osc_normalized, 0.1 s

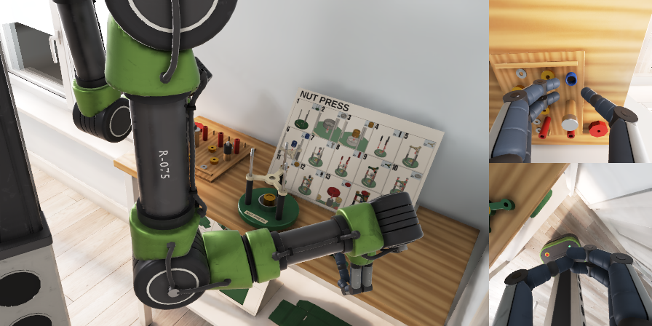R 422 -254 120, 0 0 -100, -28 -96 0, 0, tips 0 -4 128, 12 3 131, -12 5 130. L 400 476 81, 0 -1 -100, -29 96 -1, 31, tips 0 25 145, 12 -24 147, -12 -24 147. Base. Camera -88 -629 770, 47 70 -55, 85 -52 7

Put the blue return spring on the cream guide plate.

[0.000, 0.000, 0.000, 0.000, 0.000, 0.000, 1.00, 0.000, 0.000, 0.000, 0.000, 0.000, 0.000, 0.000, 0.000, 0.000, -0.002, -0.001, -0.010, 0.000, 0.000, 0.000, 0.49, 0.000, 0.000, 0.000, 0.000, 0.000, 0.000, 0.000, 0.000, 0.000, 0.000, 0.000, 0.000]
